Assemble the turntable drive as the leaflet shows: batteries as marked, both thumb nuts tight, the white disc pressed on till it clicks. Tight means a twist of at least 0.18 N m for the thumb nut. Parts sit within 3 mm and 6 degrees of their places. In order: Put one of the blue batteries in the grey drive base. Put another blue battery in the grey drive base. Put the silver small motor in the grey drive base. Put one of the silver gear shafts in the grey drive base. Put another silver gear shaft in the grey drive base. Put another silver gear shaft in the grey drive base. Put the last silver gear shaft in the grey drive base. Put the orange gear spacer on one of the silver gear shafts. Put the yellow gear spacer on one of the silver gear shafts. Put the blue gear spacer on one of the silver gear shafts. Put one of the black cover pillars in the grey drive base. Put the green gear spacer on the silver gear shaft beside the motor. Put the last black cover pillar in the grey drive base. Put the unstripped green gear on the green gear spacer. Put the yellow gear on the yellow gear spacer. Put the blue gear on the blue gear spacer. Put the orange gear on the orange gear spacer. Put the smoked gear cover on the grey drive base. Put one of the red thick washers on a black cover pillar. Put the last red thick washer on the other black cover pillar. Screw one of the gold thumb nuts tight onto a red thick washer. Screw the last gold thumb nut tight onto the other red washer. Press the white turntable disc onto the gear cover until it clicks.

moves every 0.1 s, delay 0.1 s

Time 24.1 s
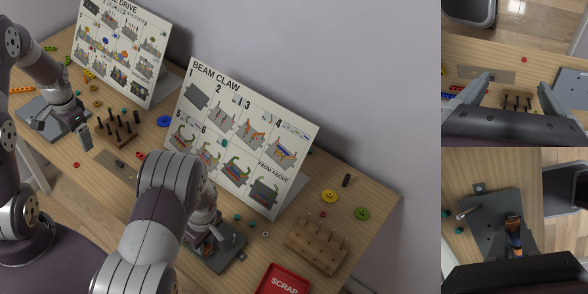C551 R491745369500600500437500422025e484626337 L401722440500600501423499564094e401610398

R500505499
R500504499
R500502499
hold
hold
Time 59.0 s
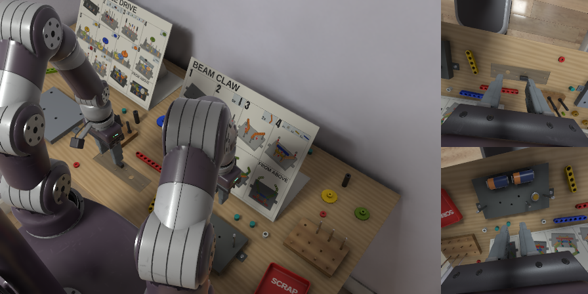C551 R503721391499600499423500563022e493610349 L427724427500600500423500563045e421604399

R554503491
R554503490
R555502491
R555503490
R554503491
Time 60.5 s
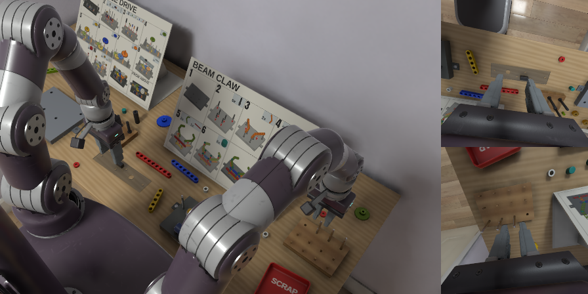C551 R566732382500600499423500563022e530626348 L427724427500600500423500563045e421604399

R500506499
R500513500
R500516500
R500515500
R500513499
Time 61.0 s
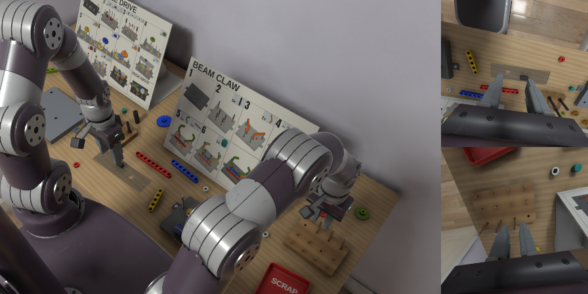C551 R566737382500600499423500563022e531629349 L427724427500600500423500563045e421604399

R499511499
R499506499
hold
hold
R500499499500500500478
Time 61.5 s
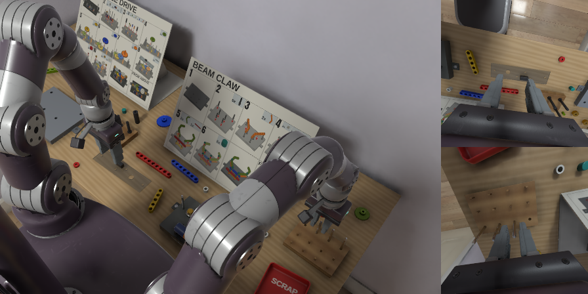C551 R566741382500600499423500563022e532632350 L427724427500600500423500563045e421604399

hold
hold
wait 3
R499487499
R499473499
R499457500
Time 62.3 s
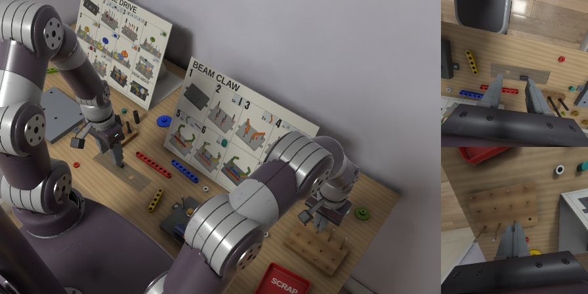C551 R566740382500600499423500563005e532631350 L427724427500600500423500563045e421604399

R497450499
R487447500
R474454500
R459469501
R448484502
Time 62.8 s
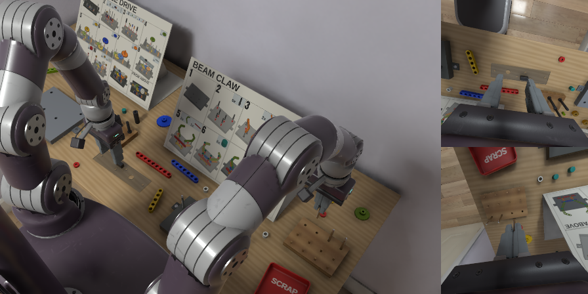C551 R561716383501600500423501564005e523615344 L427724427500600500423500563045e421604399

R443495502
R442498503
R442500502
R441500502
R440500502
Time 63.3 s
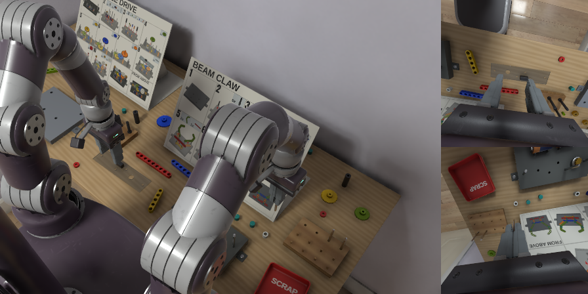C551 R532712384501600499423501564005e507607341 L427724427500600500423500563045e421604399

R441499502
R442499502
R442501502
R446512502
R453524501
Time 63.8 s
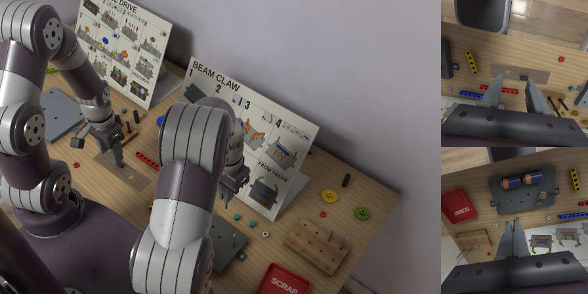C551 R502712385502600499423502564005e492604340 L427724427500600500423500563045e421604399

R470539500
R487546500
R497541499
R499530499
R499516499
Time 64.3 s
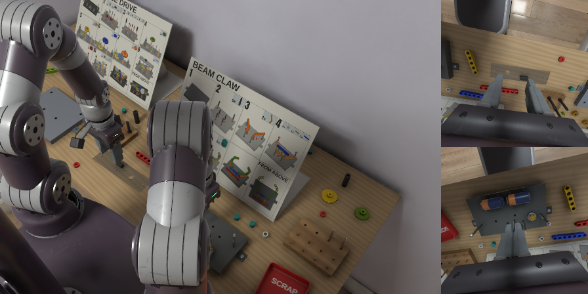C551 R489731386500600499423501563005e487614351 L427724427500600500423500563045e421604399

R499505498501500500500
R500499499
hold
R500500499
R500502499
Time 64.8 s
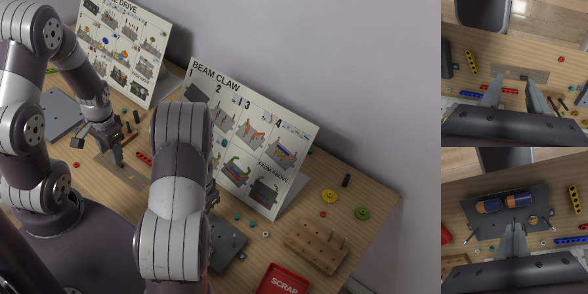C551 R489735386500600500423500563005e487616353 L427724427500600500423500563045e421604399

R500504499
R501504499
R501504499
R500505499
R500505499
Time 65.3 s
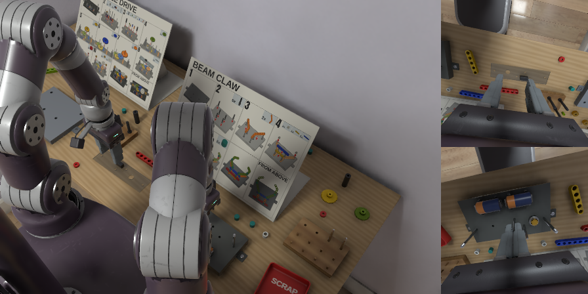C551 R489737386500600500423500563005e488617354 L427724427500600500423500563045e421604399

R500505499
R500504499e500505499 Le500500501
R500504499
R500504499
R500504499
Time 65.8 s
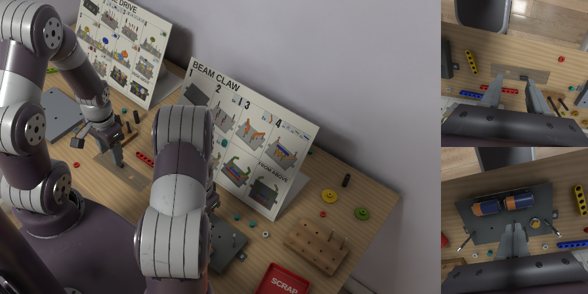C551 R489740386500600499423500563005e488620355 L427724427500600500423500563045e421604399

R500504499
hold
R500499499
hold
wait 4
R500499499500500500514
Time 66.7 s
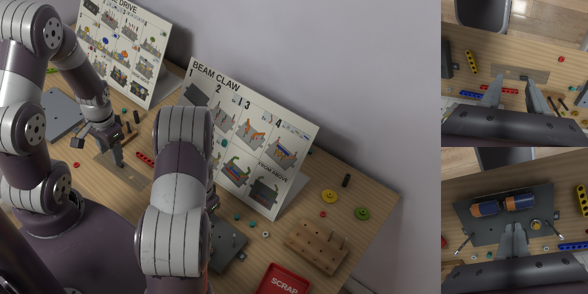C551 R489741386500600500423500563005e488621356 L427724427500600500423500563045e421604399

R500499499500500500509
hold
R500491499
R500479499
R505465499
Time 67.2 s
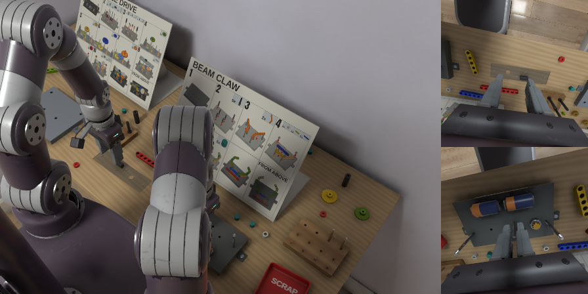C551 R489740386500600499423501563014e488620355 L427724427500600500423500563045e421604399

R511456497499500500508
R526461496
R542474494
R552489493
R556498492500500500500
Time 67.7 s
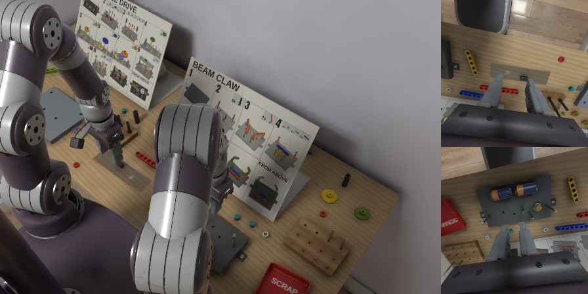C551 R499722385500600499423500563022e492609345 L427724427500600500423500563045e421604399

R557502492
R557503493
R557503492
R557502492
R558502492
